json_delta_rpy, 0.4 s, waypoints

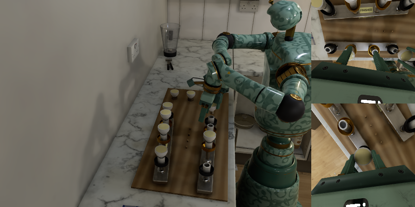R 378 224 1084, 11 27 -96, 93 -37 0, 48. L 407 399 1135, 17 -3 -99, -20 -98 0, 64. Base. Camera 372 1489 1821, 18 -84 -51, -98 -20 -1

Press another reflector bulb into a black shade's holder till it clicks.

{"right": {"position": {"x": -1.4, "y": -1.1, "z": -5.0}, "rotation": {"roll": 0.0, "pitch": 0.0, "yaw": 0.5}, "grip": 0.35}, "left": {"position": {"x": -0.7, "y": 0.1, "z": 0.4}}}
